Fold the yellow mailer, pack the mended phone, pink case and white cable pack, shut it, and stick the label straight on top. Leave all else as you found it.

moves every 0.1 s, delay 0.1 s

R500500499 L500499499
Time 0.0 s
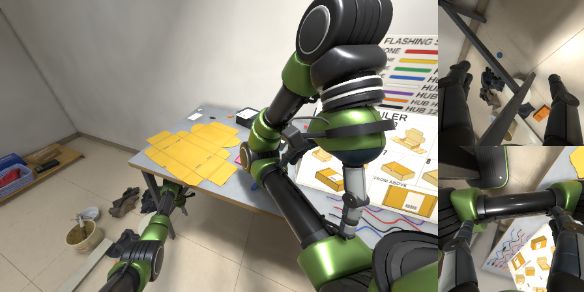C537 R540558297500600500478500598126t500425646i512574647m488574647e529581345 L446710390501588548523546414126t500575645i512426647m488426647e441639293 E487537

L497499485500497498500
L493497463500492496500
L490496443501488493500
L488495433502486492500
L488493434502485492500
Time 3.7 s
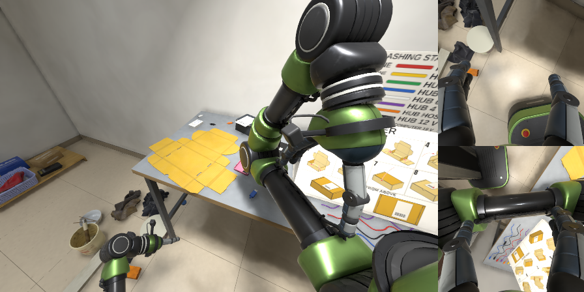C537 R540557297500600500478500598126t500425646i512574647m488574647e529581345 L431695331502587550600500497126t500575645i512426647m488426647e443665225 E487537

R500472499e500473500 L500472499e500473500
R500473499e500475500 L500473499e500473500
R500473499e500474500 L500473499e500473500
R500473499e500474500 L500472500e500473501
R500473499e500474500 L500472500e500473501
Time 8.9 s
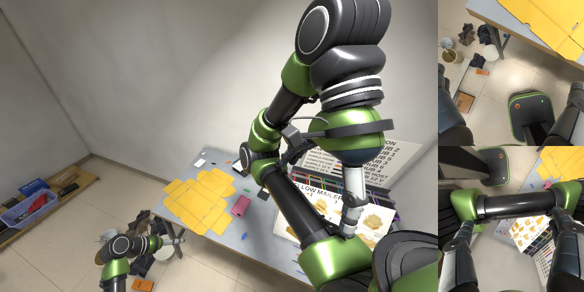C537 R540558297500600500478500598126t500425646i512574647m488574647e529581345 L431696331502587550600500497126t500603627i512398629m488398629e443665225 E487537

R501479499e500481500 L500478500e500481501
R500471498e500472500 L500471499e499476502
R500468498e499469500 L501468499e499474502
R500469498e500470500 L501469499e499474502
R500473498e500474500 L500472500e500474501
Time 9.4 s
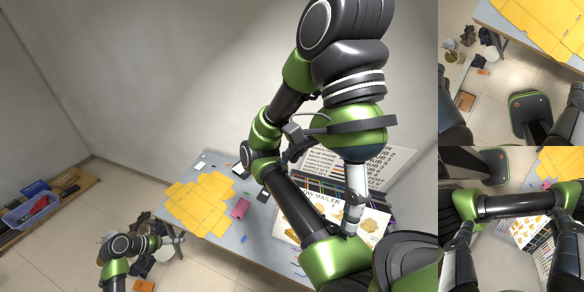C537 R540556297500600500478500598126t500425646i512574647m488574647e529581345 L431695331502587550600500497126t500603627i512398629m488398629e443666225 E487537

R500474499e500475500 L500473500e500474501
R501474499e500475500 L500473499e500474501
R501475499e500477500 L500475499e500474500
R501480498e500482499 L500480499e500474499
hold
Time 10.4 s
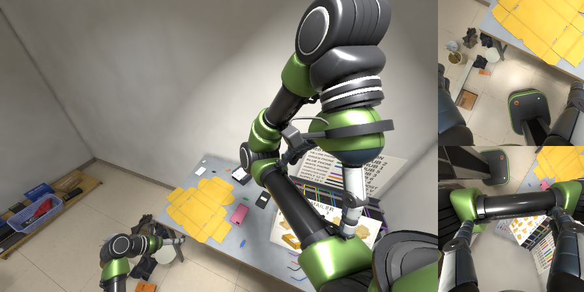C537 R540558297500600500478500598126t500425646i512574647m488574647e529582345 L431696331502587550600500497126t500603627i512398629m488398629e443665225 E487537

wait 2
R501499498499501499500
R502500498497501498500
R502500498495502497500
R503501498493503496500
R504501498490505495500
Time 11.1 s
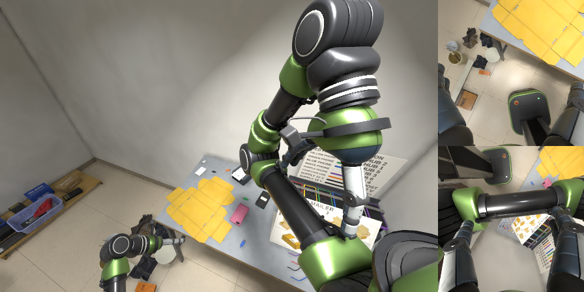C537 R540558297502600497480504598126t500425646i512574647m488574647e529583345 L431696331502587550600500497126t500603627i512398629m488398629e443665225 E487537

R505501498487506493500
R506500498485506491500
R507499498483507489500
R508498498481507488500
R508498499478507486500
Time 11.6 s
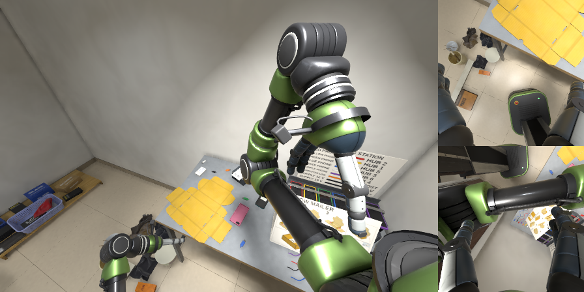C537 R543558296513596475491526596126t500425646i512574647m488574647e530592343 L431696331502587550600500497126t500603627i512398629m488398629e443665225 E487537

R509497501476507484500
R509495504474507482500
R509493507472506481500
R508492510470505479500
R507492515468504477500
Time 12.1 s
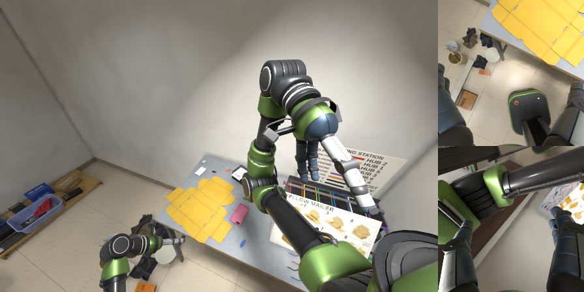C537 R547556297532570437513563577126t500425646i512574647m488574647e533613336 L431696331502587550600500497126t500603627i512398629m488398629e443665225 E487537

R507492520466502476500
R506492526464500475500
R506494533462498475500
R505498541461496475500
R504504549459493475500
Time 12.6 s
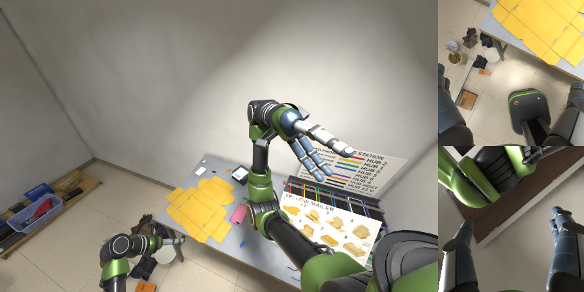C537 R550551307547520414539583540126t500425646i512574647m488574647e537630325 L431696331502587550600500497126t500603627i512398629m488398629e443665225 E487537

R503512556457490476500
R502522562455488477500
R501533567454485479500
R499546572452483481500
R490558577448482481500
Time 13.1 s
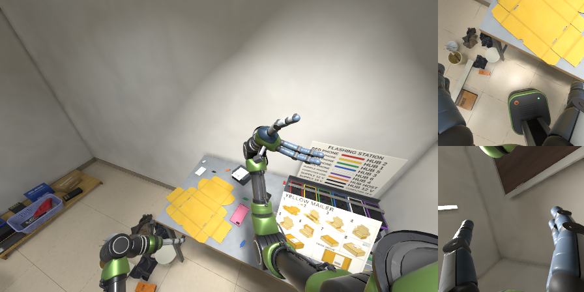C537 R551558333555449434565576495126t500425646i512574647m488574647e542650304 L431696331502587550600500497126t500603627i512398629m488398629e443665225 E487537

R469571585441481478500
R442580589436482474500
R420589585435485471500
R412600574437489470500
R419613560440494471500
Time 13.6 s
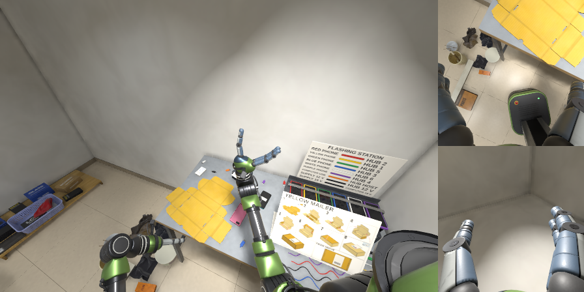C537 R531588372534407515590527466126t500425646i512574647m488574647e545662277 L431696331502587550600500497126t500603627i512398629m488398629e443665225 E487537

R437622546443500475500
R461622533447506480500
R485614524452512486500
R506601518456516494500
R521589515459519501500
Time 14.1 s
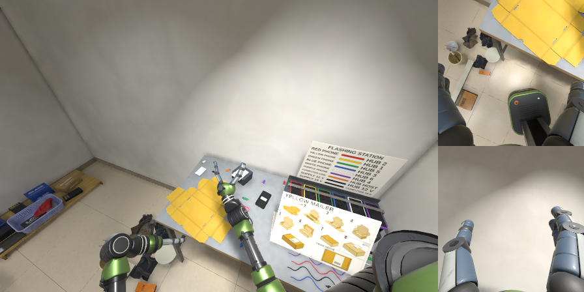C537 R510639392513440579588470463126t500425646i512574647m488574647e547665261 L431696332502587550600500497126t500603627i512398629m488398629e443665226 E487537

R527581512461520507500
R528576507462520511500
R524574502462519514500
R519571497461517517500
R511565493462513518500
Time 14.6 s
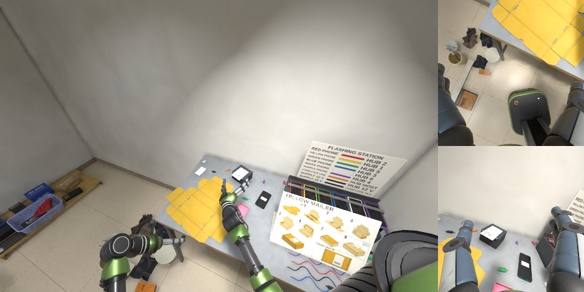C537 R522675397542495591582459460126t500425646i512574647m488574647e547665259 L431696332502587550600500497126t500603627i512398629m488398629e443665226 E487537

R502555492465509519500
R494543492469504519500
R488534493473501519500
R483526493476498518500
R479520492478497517500
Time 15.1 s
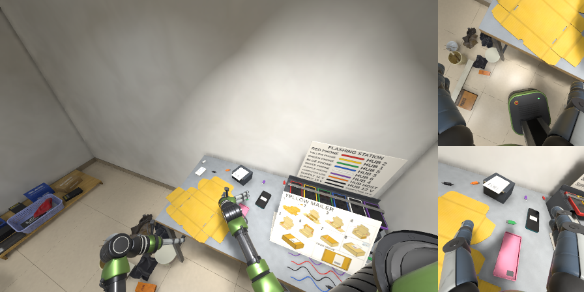C537 R521699394542551575590466472126t500425646i512574647m488574647e544664266 L431696332502587550600500497126t500603627i512398629m488398629e443665225 E487537

R477515491480495516500
R476510491483494516500
R476507491485493515500
R476503491487492514500
R477500491488492513500
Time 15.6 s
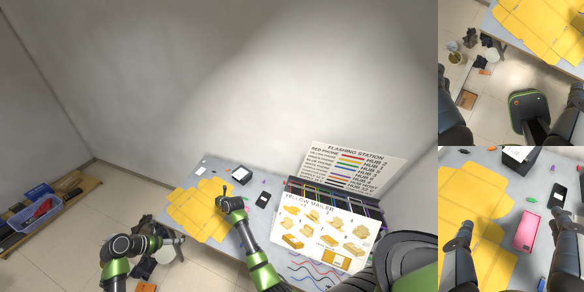C537 R511704390524574563597481486126t500425646i512574647m488574647e543663271 L431696332502587550600500497126t500603627i512398629m488398629e443665225 E487537

R479498491490493511500
R481496492491493510500
R483496493493494509500
R486496494494494507500
R489496495496495506500
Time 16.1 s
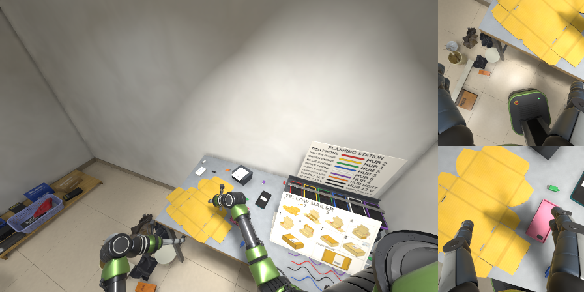C537 R501704387504585553600496498126t500425646i512574647m488574647e543662275 L431696332502587550600500497126t500603627i512398629m488398629e443665225 E487537

R493496496497497504500
R496497497498498503500
hold
hold
hold
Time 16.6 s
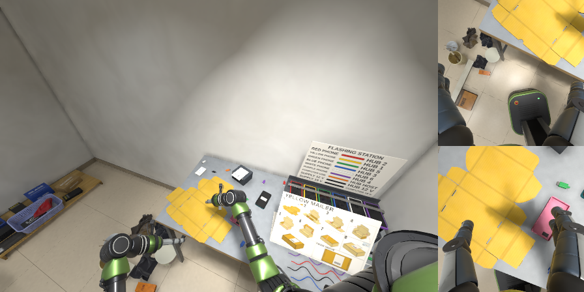C537 R499703386499587550600500502126t500425646i512574647m488574647e542662276 L431696332502587550600500497126t500603627i512398629m488398629e443665225 E487537

hold
hold
hold
R500499498
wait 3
R501499499
Rt500496498i500504498m500504498
Rt500487493i500513493m500513493
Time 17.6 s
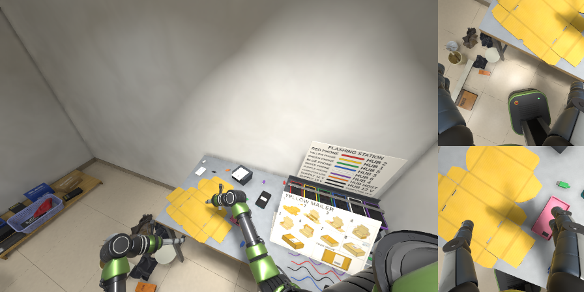C537 R499703386499587550600500502126t500425646i512574647m488574647e543662275 L431696332502587550600500497126t500603627i512398629m488398629e443665225 E487537

Rt500478486i500522487m500522487
Rt500476483i500524484m500524484
Ri500518487m500518487
hold
hold
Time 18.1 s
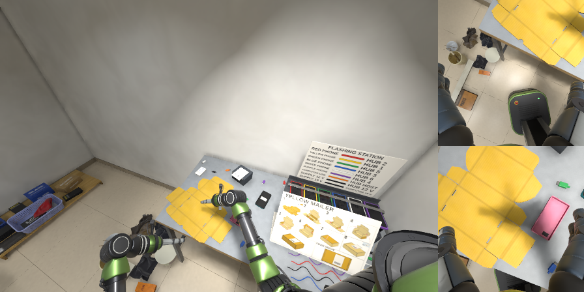C537 R499703385499587550600500502126t500398628i512601630m488601630e543662275 L431696332502587550600500497126t500603627i512398629m488398629e443665225 E487537

hold
Rt500504503i500496503m500496503 L497502519t500496503i500504503m500504503
Rt500513509i500487508m500487508 L494505540501499500500t500487509i500513508m500513508
Rt500513509i500487508m500487508 L492506556501498500500i500513509m500513509
Rt500512508i500488507m500488507 L491507560t500488508i500512507m500512507
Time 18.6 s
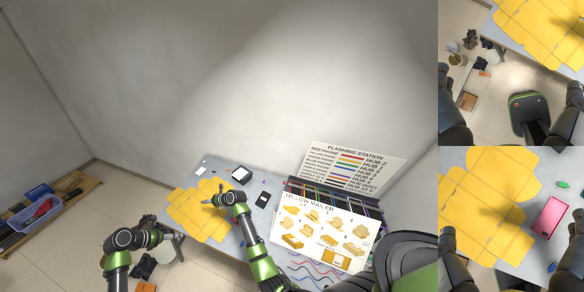C537 R499703386499587550600500502126t500407634i512592636m488592636e542662276 L429698342501587550600500497126t500594633i512408635m488408635e440665235 E487537

Rt500511507i500490507m500490507 L491507560500498500500t500489507i500510506m500510506
Rt500512508i500488508m500488508 L491506560t500488508i500514509m500514509
Rt500511507i500489507m500489507 L491506560501498500500t500489507
Rt500510505i500488505m500488505 L491506559t500490506i500511506m500511506
Rt500511503i500488503m500488503 L491506559501498500500t500490504i500513503m500513503
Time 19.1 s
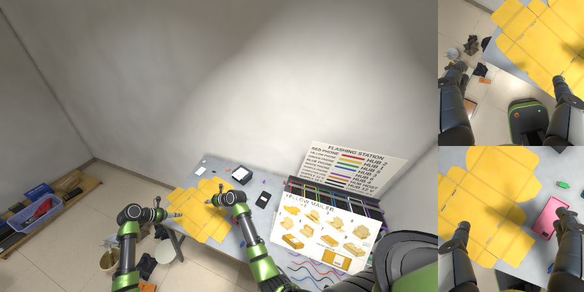C537 R499703385499587550600500502126t500422644i512578644m488578644e543662275 L426701366500587550600500500126t500579643i512422645m488422645e434661253 E487537

Rt500511501i500490501m500490501 L492506556t500490502i500513501m500513501
Rt500513501i500486501m500486501 L494503540t500487500i500513500m500513500
Rt500511500i500488500m500488500 L497501520t500489500i500511500m500511500
Rt500511500i500488500m500488500 Lt500489500i500512500m500512500
Rt500511500i500488500m500488500 Lt500488500i500512500m500512500
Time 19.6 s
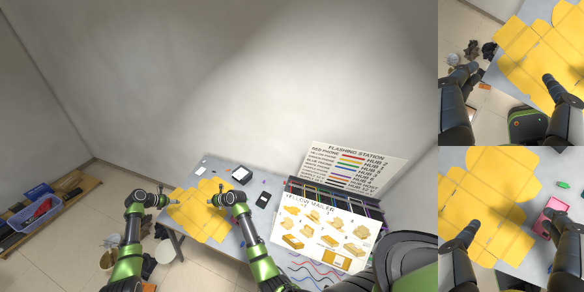C537 R499703385499587550600500502102t500439646i512559647m488559647e543662274 L423703383500587550600500501104t500562646i512441647m488441647e429653271 E487537

Rt500511500i500488500m500488500 Lt500489500i500512500m500512500
Rt500511500i500488500m500488500 Lt500489500i500512500m500512500
Rt500511500i500488500m500488500 Lt500489500i500512500m500512500
Rt500511500i500488500m500488500 Lt500489500i500512500m500512500
R500499500t500511500i500489500m500489500 Lt500489500i500510500m500510500
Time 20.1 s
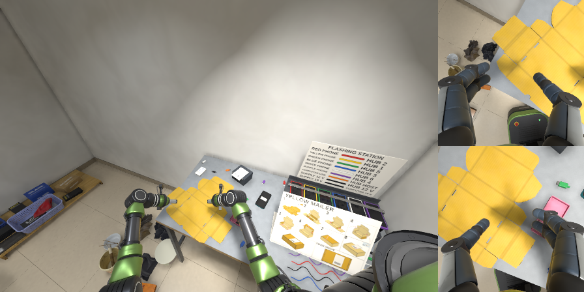C537 R499703385499587550600500502069t500456646i512542647m488542647e543662275 L423703384500586550600500501070t500546646i512459647m488459647e429653272 E487537

Rt500504500i500495500m500495500 Lt500490500i500505500m500505500
R500499499t500505500i500496500m500496500 Lt500495500i500504500m500504500
Rt500504499 Lt500499500i500501500m500501500
Rt500510498i500493499m500493499 Lt500495499i500506499m500506499
Rt500504499i500497499m500497499 Lt500499500i500501500m500501500
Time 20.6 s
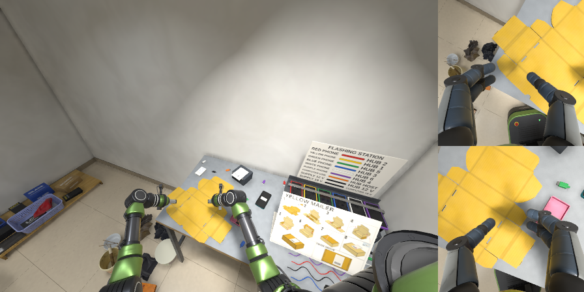C537 R499703385499587550600500502051t500465646i512533647m488533647e543662275 L423703384500586550600500501053t500536646i512466647m488466647e429653272 E487537

Rt500499500i500501500m500501500 Lt500495499i500503499m500503499
Lt500501500i500498500m500498500 B500502498
B502508492
B504517484
B507527476
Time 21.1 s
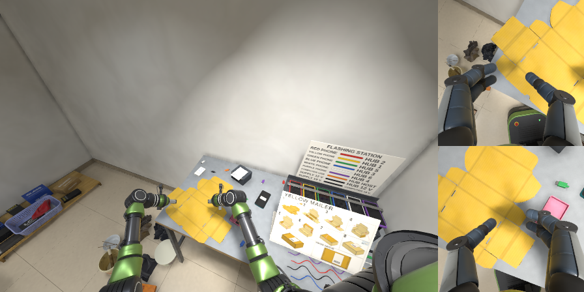C537 R498703385499587550600500502050t500466645i512533646m488533646e542662275 L422702384499586551600500501049t500534645i512468646m488468646e429653271 E487537

B509535468
B512543460
B514550453
B516556448
B517560443
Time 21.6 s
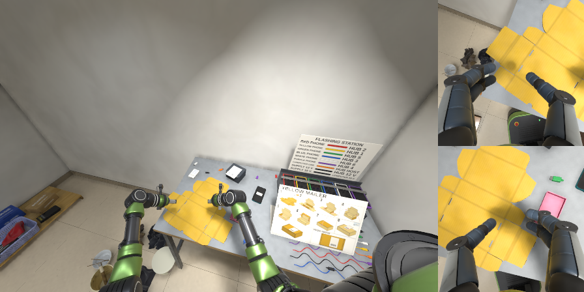C537 R499703386499587550600500502050t500466645i512533646m488533646e542662276 L423703384499586550600500501050t500534645i512467646m488467646e429653272 E487537

B519563440
B519565438
B520567437
B520567437
B519565439
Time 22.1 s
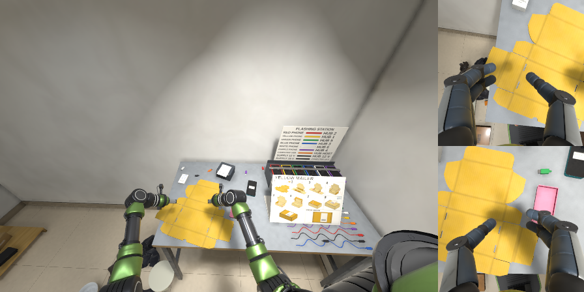C537 R499703386499587550600500502050t500466645i512533646m488533646e545662277 L423703384499586550600500501050t500534645i512467646m488467646e432653271 E487537

B518562442
B517558445
B515552450
B512546456
B510539463
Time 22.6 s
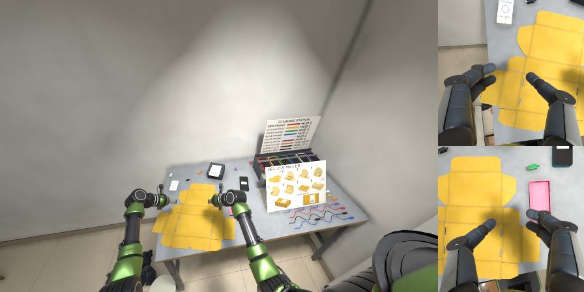C537 R500703385499587550600500502050t500466645i512533646m488533646e545662276 L423703384500586550600500501050t500534645i512467646m488467646e432653271 E487537

B508531470
B506523479
B504514488
hold
hold
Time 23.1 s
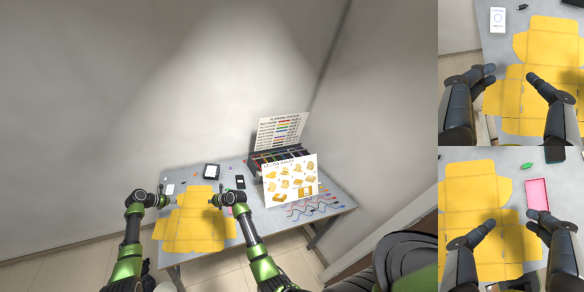C537 R500703385499587550600500502050t500466645i512533646m488533646e544662275 L424703384500586550600500501050t500534645i512467646m488467646e431653272 E487537

hold
hold
hold
hold
hold
